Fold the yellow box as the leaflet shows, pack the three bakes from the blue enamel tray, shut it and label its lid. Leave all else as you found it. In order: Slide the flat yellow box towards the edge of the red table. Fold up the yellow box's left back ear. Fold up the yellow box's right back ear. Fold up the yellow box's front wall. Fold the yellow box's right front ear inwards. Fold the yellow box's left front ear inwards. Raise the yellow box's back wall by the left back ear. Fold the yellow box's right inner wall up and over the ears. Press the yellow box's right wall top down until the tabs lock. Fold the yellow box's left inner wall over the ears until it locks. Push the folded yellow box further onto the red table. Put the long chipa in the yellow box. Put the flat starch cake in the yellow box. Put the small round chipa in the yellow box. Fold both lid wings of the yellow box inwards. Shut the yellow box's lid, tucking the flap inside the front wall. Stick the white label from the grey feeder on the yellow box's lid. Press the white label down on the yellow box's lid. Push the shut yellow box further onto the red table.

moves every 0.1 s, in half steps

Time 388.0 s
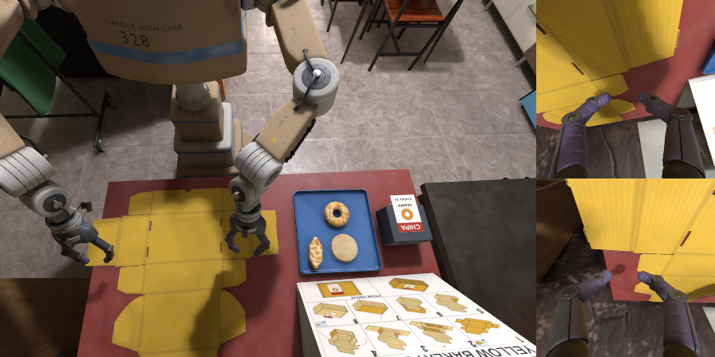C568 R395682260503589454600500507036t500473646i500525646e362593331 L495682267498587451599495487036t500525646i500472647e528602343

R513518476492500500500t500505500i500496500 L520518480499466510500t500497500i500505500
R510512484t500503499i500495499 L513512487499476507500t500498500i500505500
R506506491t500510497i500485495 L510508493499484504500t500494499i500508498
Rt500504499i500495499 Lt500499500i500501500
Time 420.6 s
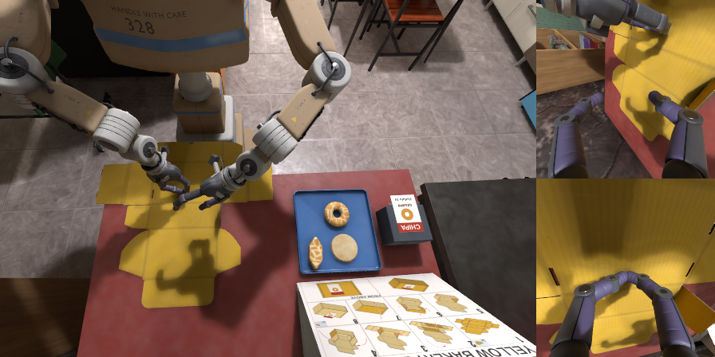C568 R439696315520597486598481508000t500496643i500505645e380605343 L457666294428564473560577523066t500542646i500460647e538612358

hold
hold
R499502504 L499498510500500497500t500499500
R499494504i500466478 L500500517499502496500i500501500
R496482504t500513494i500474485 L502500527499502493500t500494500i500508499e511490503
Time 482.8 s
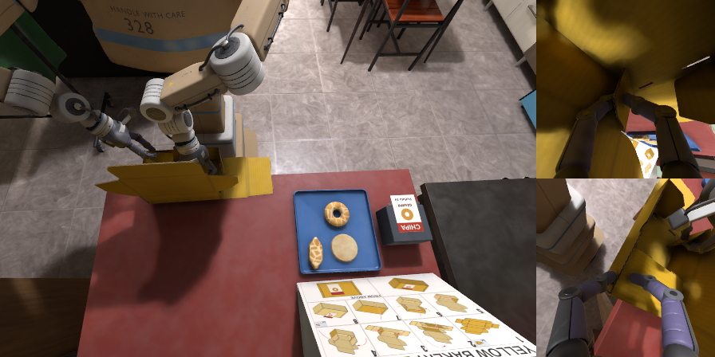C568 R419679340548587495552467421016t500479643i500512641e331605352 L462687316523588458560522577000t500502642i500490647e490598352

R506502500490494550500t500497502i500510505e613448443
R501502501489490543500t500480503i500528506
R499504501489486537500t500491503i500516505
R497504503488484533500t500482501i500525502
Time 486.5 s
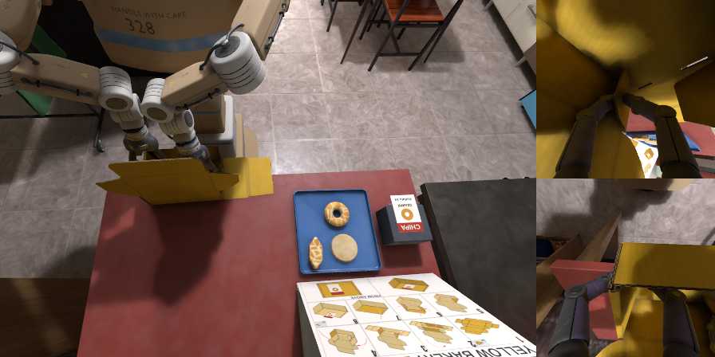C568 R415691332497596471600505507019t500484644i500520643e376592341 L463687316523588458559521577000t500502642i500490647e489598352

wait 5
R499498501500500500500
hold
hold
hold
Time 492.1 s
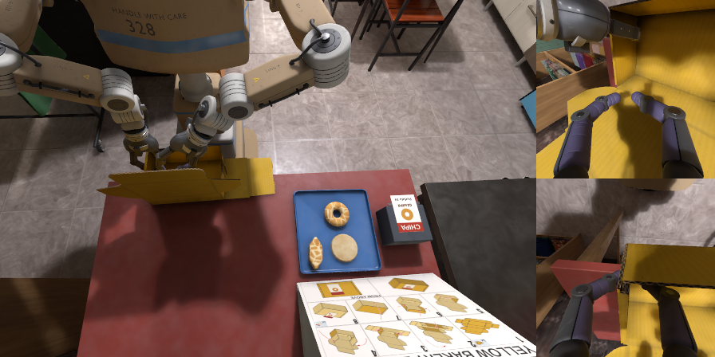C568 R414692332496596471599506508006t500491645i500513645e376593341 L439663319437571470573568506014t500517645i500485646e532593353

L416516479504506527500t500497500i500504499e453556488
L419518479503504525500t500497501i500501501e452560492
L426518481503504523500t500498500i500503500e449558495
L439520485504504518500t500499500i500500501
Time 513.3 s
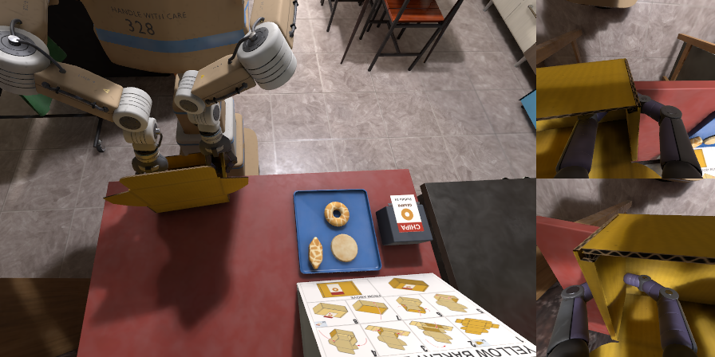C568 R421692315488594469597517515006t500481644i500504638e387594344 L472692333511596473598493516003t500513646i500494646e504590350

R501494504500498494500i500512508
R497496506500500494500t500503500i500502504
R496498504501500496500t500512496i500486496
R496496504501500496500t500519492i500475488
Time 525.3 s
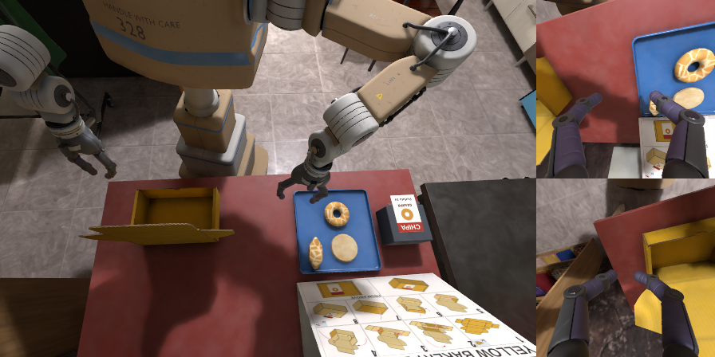C568 R400653311494597475598500479023t500480646i500519646e356572342 L531666303488597481599511492072t500545646i500456647e580580347

L585488528500496492500t500504500i500496500
L585486525500496492500t500505500i500495500
L584486523499496490500t500505500i500495500
L582484522499496490500t500505500i500495500
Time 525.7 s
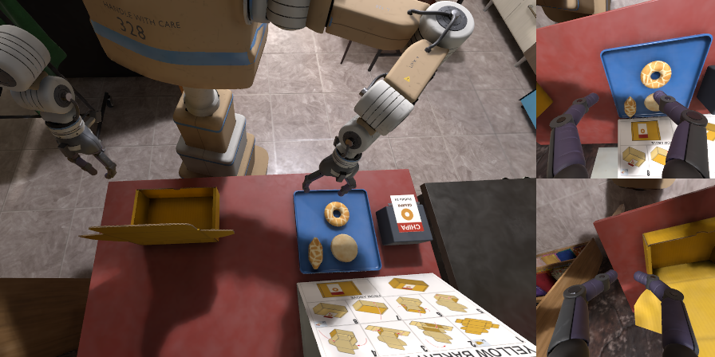C568 R400653311494597475598500479023t500480646i500519646e355572342 L550663308493598480600506494083t500550646i500451647e586584362

L571484519499498493500t500504500i500496500
L560486517499498493500t500503500i500496500
L544490512
L528492508500500494500
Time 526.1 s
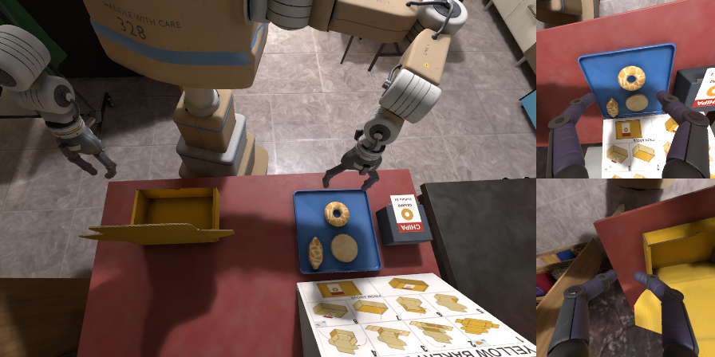C568 R400653312494597475598500479023t500480646i500519646e355572342 L563661311497598479600502496091t500554646i500446647e587586372

L514494506
hold
hold
hold
hold
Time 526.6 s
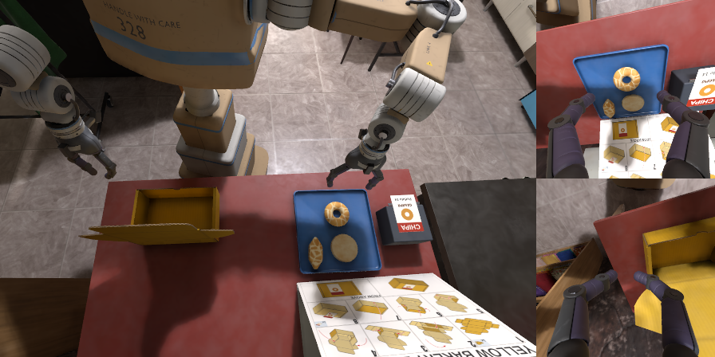C568 R400653311494597475598500479023t500480646i500519646e355572342 L565661311499598480600500496092t500555646i500446647e588586372

hold
L494494500
hold
hold
hold
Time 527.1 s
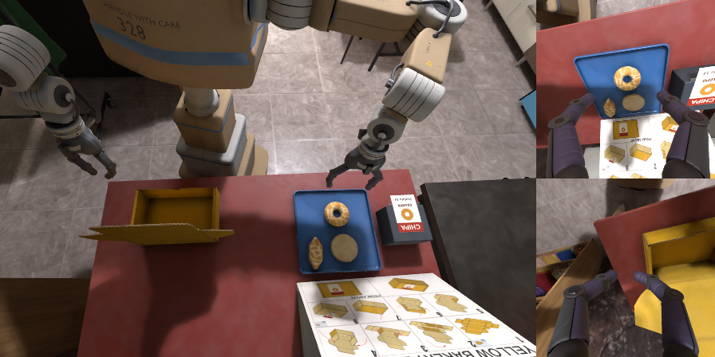C568 R400653311494597475598500479023t500480646i500519646e355572342 L565661311499598480600500495092t500555646i500446647e587586372

L493502493t500499500i500501500
L487506485t500497500i500500499
L480512472t500493500i500506500
L476516462t500495500i500504500
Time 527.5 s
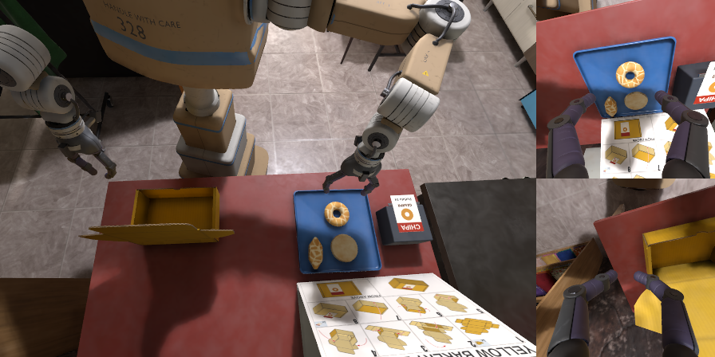C568 R400653311494597475598500479023t500480646i500519646e355572342 L562663306499598480600500496085t500550646i500448646e587585367

L471520449501500501500i500507500
L466524441t500490500i500518500
L463524438t500499500i500504500
L464522437t500499500i500503500
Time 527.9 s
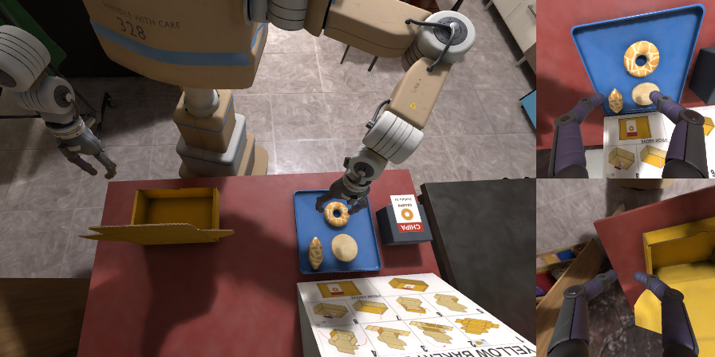C568 R400653311494597475598500479023t500480646i500519646e356572342 L555669293498598481600501496069t500545646i500459647e582582352

L466522435499498501500t500501500
L468518435i500502500
L471510432500500500500t500497500
L474504429501500499500t500495500i500505500
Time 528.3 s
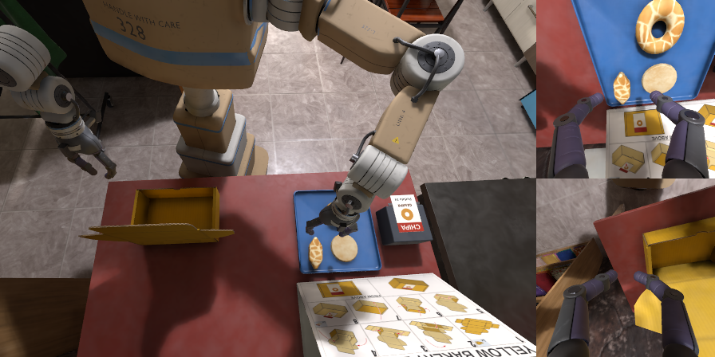C568 R400653311494597475598500479023t500480646i500519646e356572342 L549673278498598482600501496068t500544646i500459647e573582337

L478500434t500495500
L481502442500500497500t500495500i500505500
L490518465t500495500i500505500
L496530490t500495500e477514480
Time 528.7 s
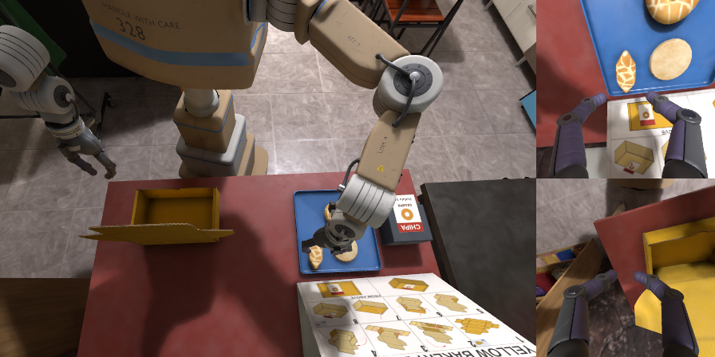C568 R400653311494597475598500479023t500480646i500519646e356572342 L546677267499599483600500496056t500537646i500465647e563583326

L500522503i500505499e490508493
L499506504t500490498i500515497
Lt500499500i500501500
Li500497501
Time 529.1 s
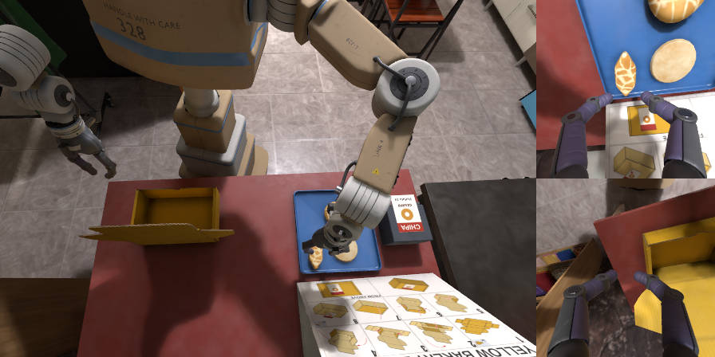C568 R400653311494597475598500479023t500480646i500519646e356572342 L546679267499598483600500496042t500532645i500472646e562584326

hold
hold
hold
Li500499500
L499496504
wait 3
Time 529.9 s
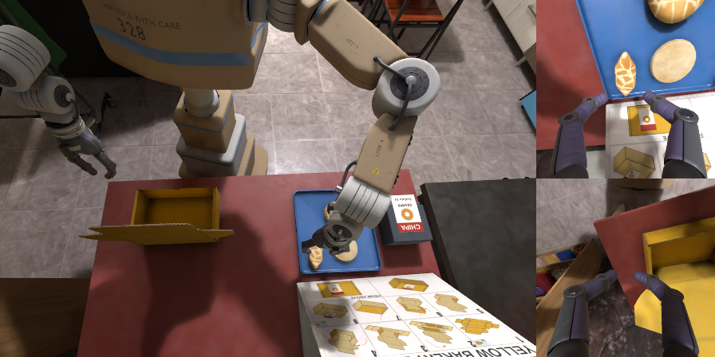C568 R400653311494597475598500479023t500480646i500519646e356572342 L546679267499598483600500496051t500534646i500467647e562584326

L499504504
L500514506500502500500
L501526504
L503534506500502500500
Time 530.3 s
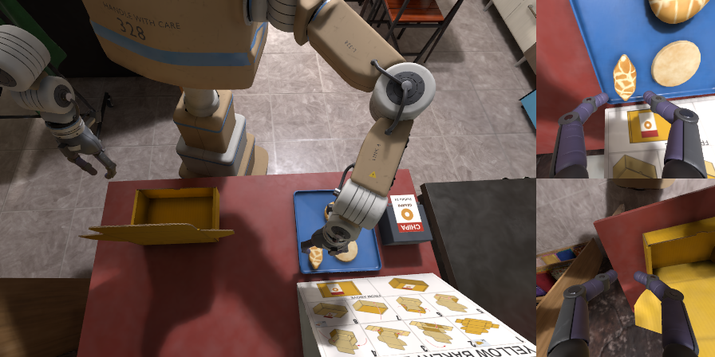C568 R400653311494597475598500479023t500480646i500519646e356572342 L547684268499599483600500495051t500534646i500467647e562586325

L501538504
L499536504
L499536504
L500530503
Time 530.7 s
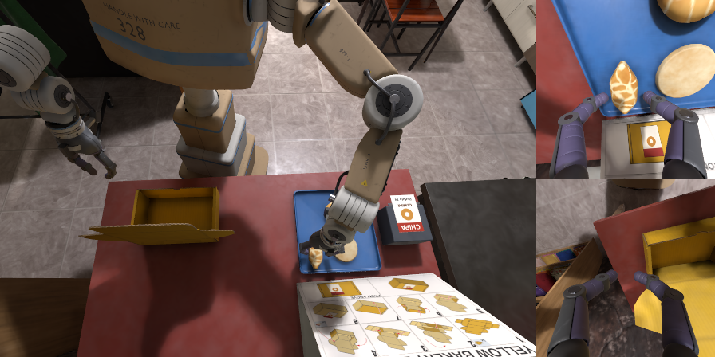C568 R400653311494597475598500479023t500480646i500519646e356572342 L547692268499599483600500495051t500534646i500467647e560591324

L499518504
hold
L497496503
Lt500499500i500501500
Lt500496499i500507499
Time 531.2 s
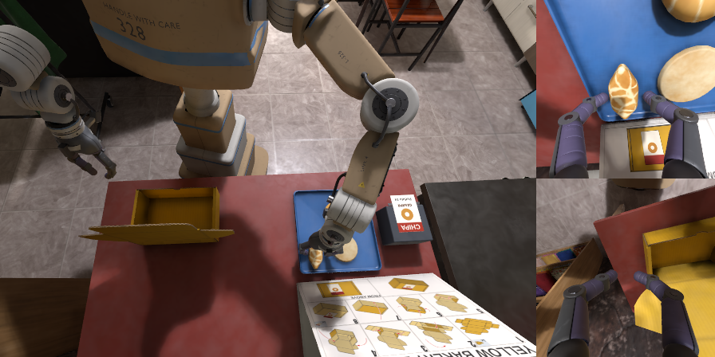C568 R400653311494597475598500479023t500480646i500519646e356572342 L547694268499598483600500495050t500534646i500467647e559592324

Lt500499500i500501500
Lt500496499i500506499
Lt500500501i500500501
Lt500497500i500505499
Lt500495499i500508498
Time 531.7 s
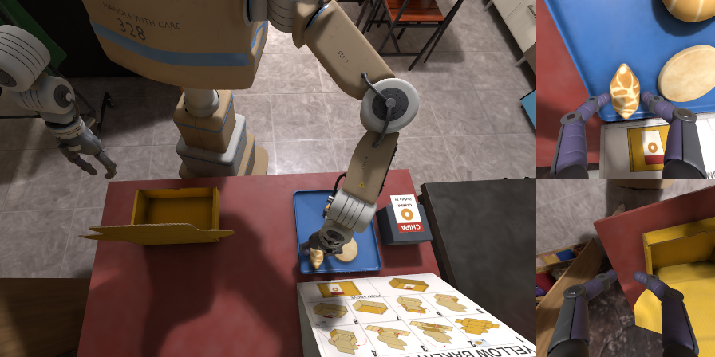C568 R400653311494597475598500479023t500480646i500519646e356572342 L547694268499598483600500495043t500531646i500471647e559592324

Lt500494499i500509498
Lt500500501i500500501
Lt500497500i500504500
Lt500495499i500507499
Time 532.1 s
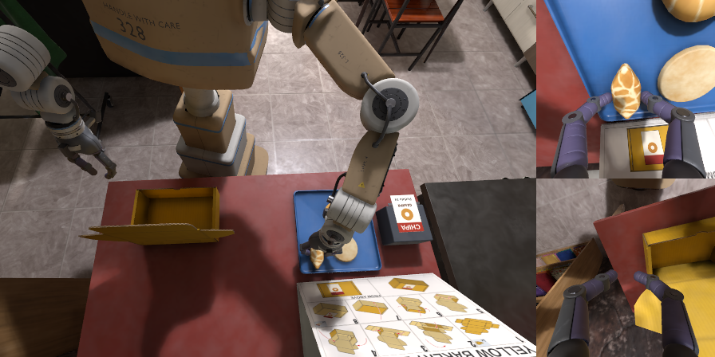C568 R400653311494597475598500479023t500480646i500519646e356572342 L547694268499598483600500495038t500529646i500474646e559592324

hold
Lt500493498i500508498
Lt500494499i500508498
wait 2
L497484503
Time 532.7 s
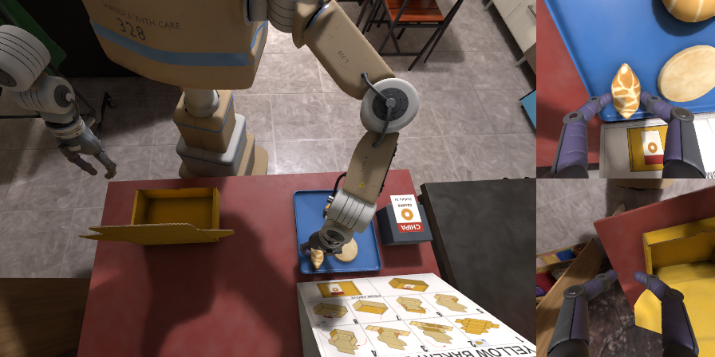C568 R400653311494597475598500479023t500480646i500519646e356572342 L547694268499599483600500495036t500528646i500475646e559592324

L499470504
L500452503
L497440506
L483432511
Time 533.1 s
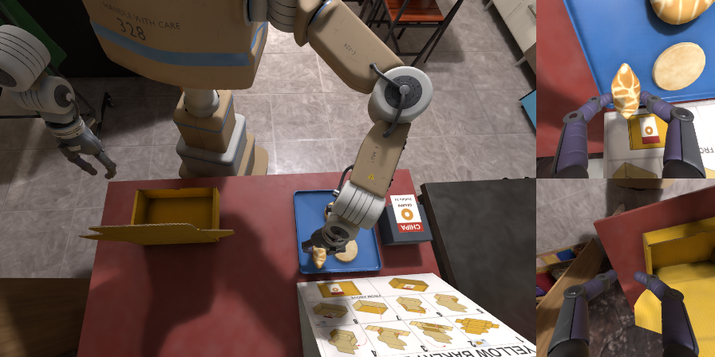C568 R400653311494597475598500479023t500480646i500519646e356572342 L546684268499598482600500495036t500528646i500475646e562588326

L466432520501496501500e507464504
L437448536503494506500e503470500
L413466552503490508500
L401474560503488508500
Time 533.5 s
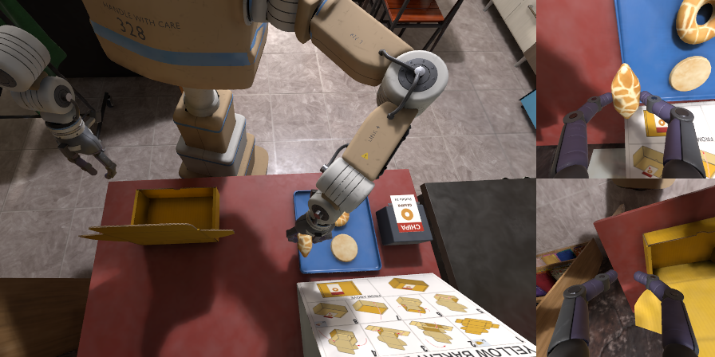C568 R400653311494597475598500479023t500480646i500519646e356572342 L535675275496598483600504499036t500528646i500475646e564582327

L399474560503488508500
L397476562504486510500
L397478564506482511500
L399478566507478510500
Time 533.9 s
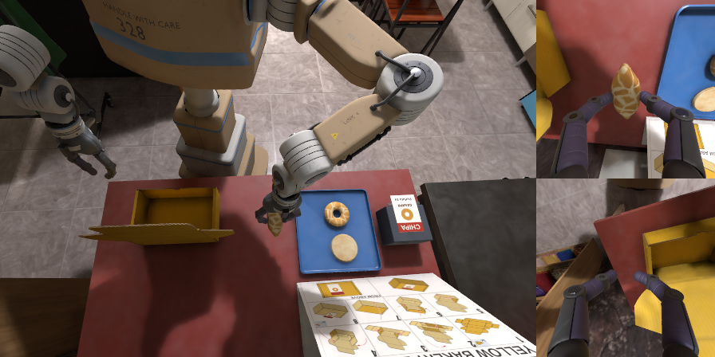C568 R400653311494597475598500479023t500480646i500519646e356572342 L511670289491598484599511512036t500528646i500475646e561582325

Re501504499 L397480562507474507500e446492461
Re501506499 L390484546507466504500e415490447
L383488528506460500500e382480440
L381494501504464493500e360478443
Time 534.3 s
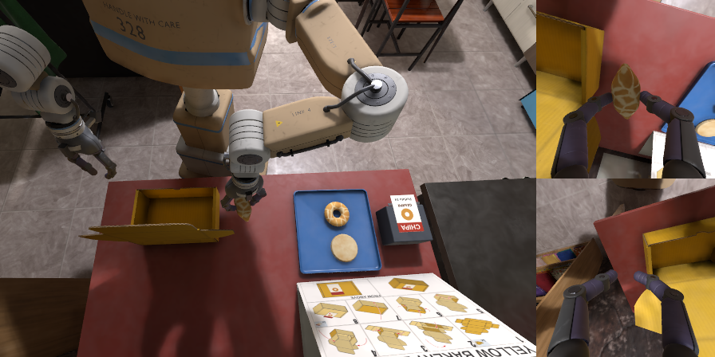C568 R400653311494597475598500479023t500480646i500519646e356573342 L488667297494599486592511537036t500528646i500475646e544579314

L384496481503470489500e338468459
L384496473498476487500e339480476
L391494474497482489500e347488496
L404494481497488492500e367488509
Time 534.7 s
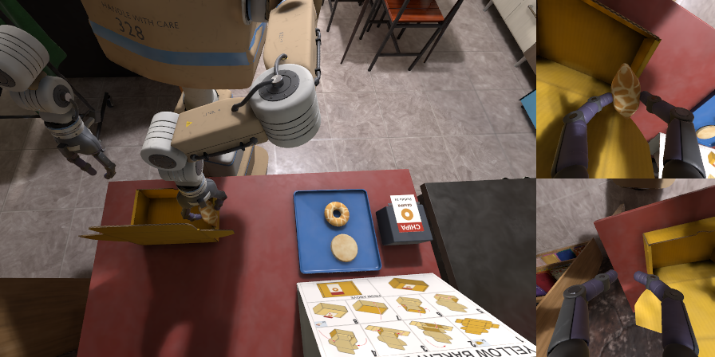C568 R399653311494597475598500479023t500480646i500519646e356572342 L465667291505599487586502551036t500528646i500475646e511574309

L419494482497492492500e387496518
L442494488497494494500e421502518
L463496495
L484496499497498500500
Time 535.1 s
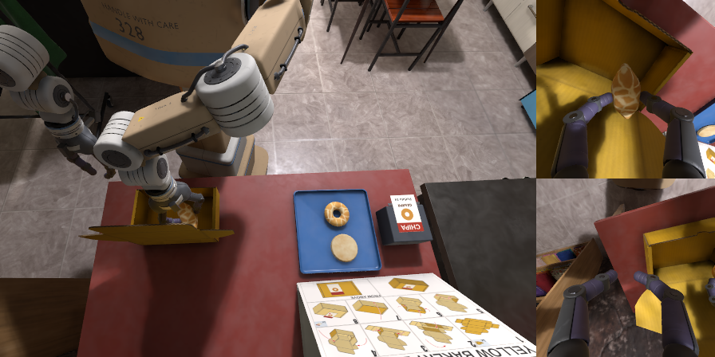C568 R399653312494597475598500479023t500480646i500519646e356572342 L453667288510599486584500555036t500528646i500475646e493574312

hold
hold
hold
hold
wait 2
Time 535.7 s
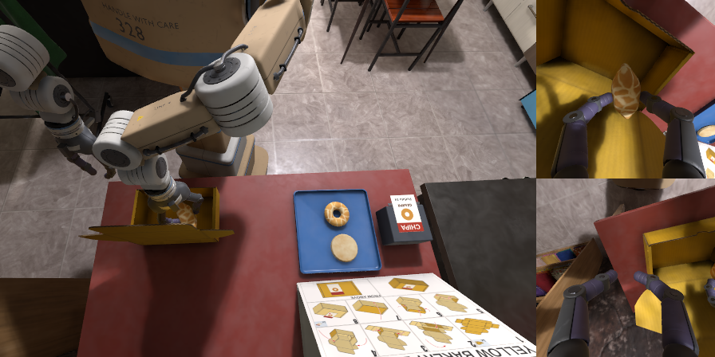C568 R399653311494597475598500479023t500480646i500519646e356572342 L454667288509598485584500555036t500528646i500475646e492574312

L503498503
L504500501
hold
L503496503
L501496504
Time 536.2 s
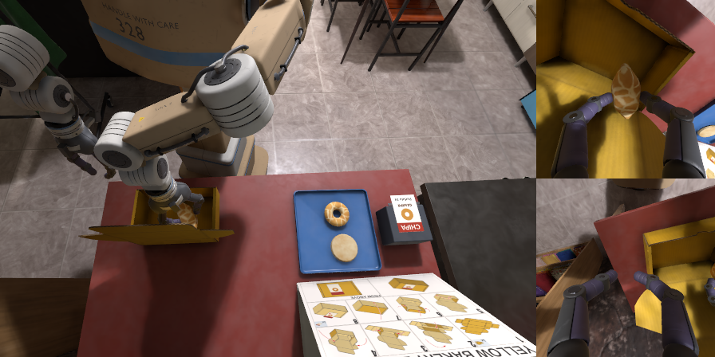C568 R399653311494597475598500479023t500480646i500519646e356572342 L454667288510598485584500555036t500528646i500475646e493574312

L501498504
L500508503
L500520503
L500536503
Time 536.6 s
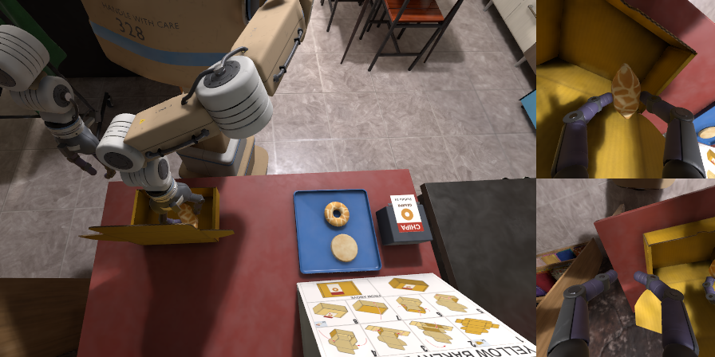C568 R399653312494597475598500479023t500480646i500519646e356572342 L454669288510598485584500555036t500528646i500475646e492576312

L500550503500500500500
L499562501
L497572503
L499570504
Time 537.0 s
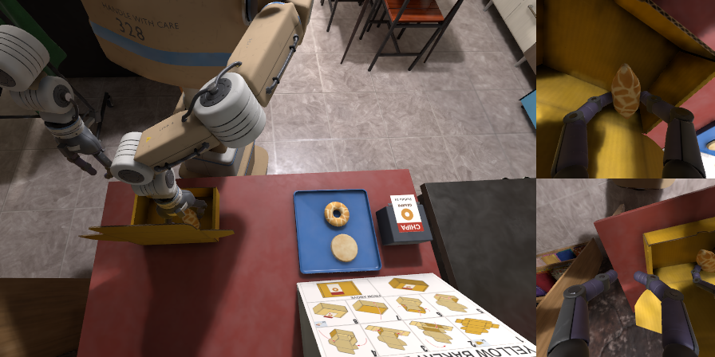C568 R399653311494597475598500479023t500480646i500519646e356572342 L453683288510598486583500555036t500528646i500475646e489585313

L499560504
L500544503
L500526503
L501510501
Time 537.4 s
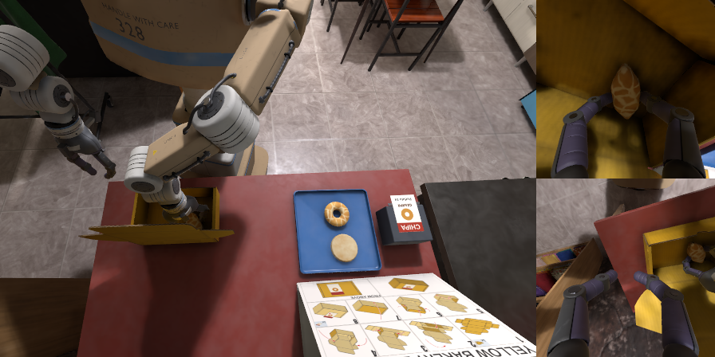C568 R399653312494597475598500479023t500480646i500519646e356572342 L453693288510598486584500555036t500528646i500475646e487593315

L503502503
hold
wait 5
Lt500497499i500504499
Lt500499500i500501500
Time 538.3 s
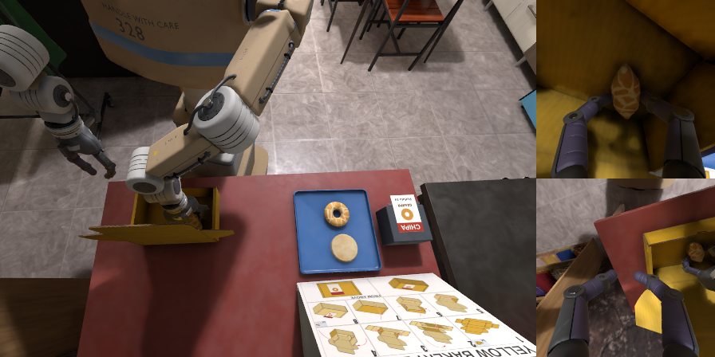C568 R399653311494597475598500479023t500480646i500519646e356572342 L453694288510598485584500555037t500528646i500475646e487593315

Lt500502500i500498500
Lt500504500i500496500
hold
hold
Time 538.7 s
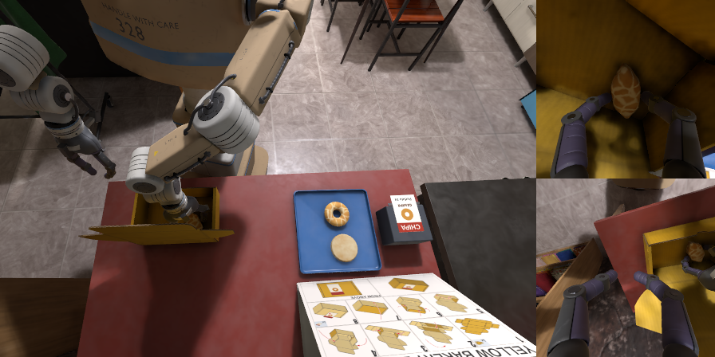C568 R399653312494597475598500479023t500480646i500519646e356572342 L453694288510598485584500555044t500532646i500471646e487593315

Li500498500
hold
Lt500502500i500496500
hold
Lt500502500
hold
L503478503
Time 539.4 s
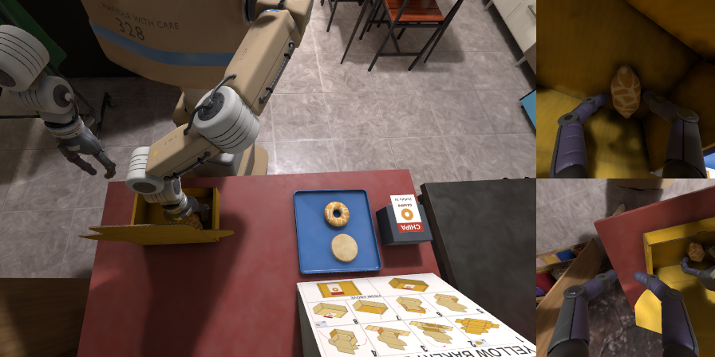C568 R399653312494597475598500479023t500480646i500519646e356572342 L453694288510598485584500555051t500534646i500467646e487593315

L501446501e504460493
L500422503
L501412504
L503416503
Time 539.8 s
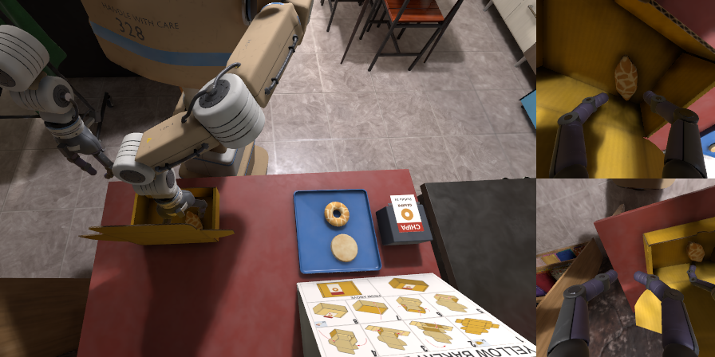C568 R399653312494597475598500479023t500480646i500519646e356572342 L453680288509598485584501555051t500534646i500467646e490583313

L503430503
L503444503
L501460501e496468504
L500476503
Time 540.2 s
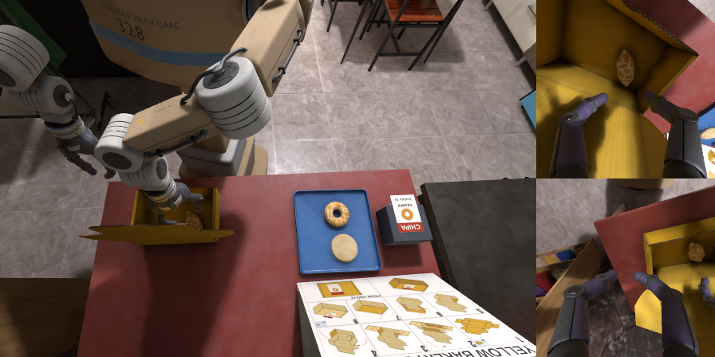C568 R399653311494597475598500479023t500480646i500519646e356572342 L453668288509598485584500555051t500534646i500466646e492574313

hold
hold
hold
L504496507500510500500
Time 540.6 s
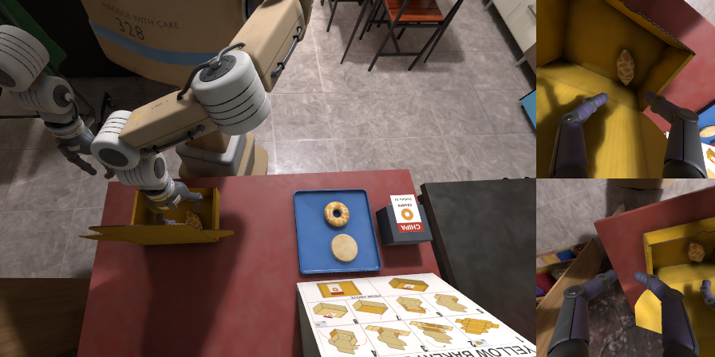C568 R399653311494597475598500479023t500480646i500519646e356572342 L453667288510598485584500555051t500534646i500466646e491573313

L506496514499520499500
L506494523497534500500
L506494528494544500500
L507492532494558500500
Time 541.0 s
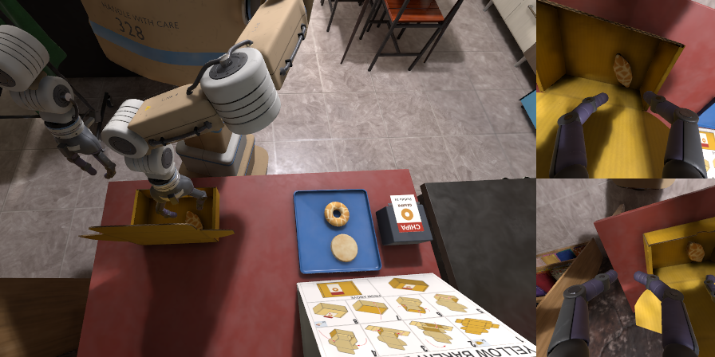C568 R399653312494597475598500479023t500480646i500519646e356572342 L454666292505598480596501529051t500534646i500466646e495571312

L510492538493566499500e525480497
L509492537493562499500e524478498
L507494532496552499500e521484498
L506494523497538500500
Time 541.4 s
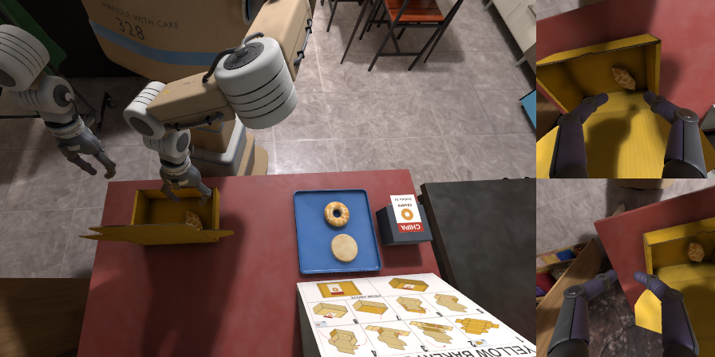C568 R400653312494597475598500479023t500480646i500519646e356572342 L455665298497597476600501491051t500534646i500466646e500567311

L504496516497526500500
L503498508499512499500
hold
hold
hold
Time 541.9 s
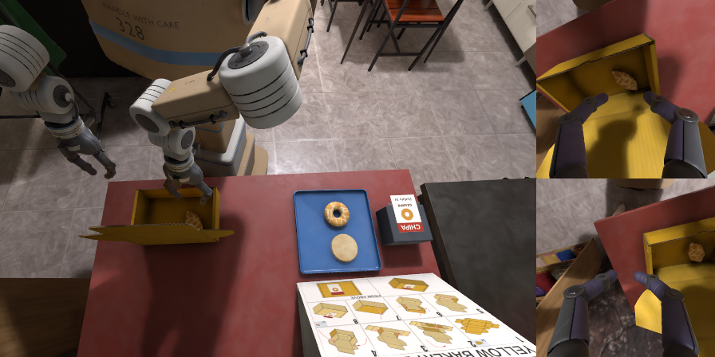C568 R399653311494597475598500479023t500480646i500519646e356572342 L455665300495597475598500479051t500534646i500466646e502566311

B499500496
B494501486
B487503472
B480505458
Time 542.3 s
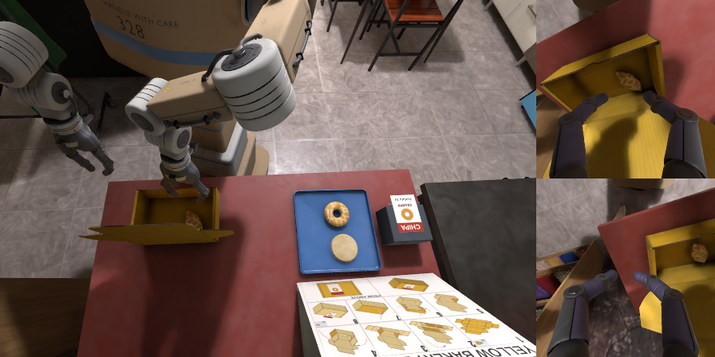C568 R397653316493597475597500475023t500480646i500519646e354572348 L452665302494597475597500475051t500534646i500466646e499566312

B475506447
B470507437
B467508429
B465508426
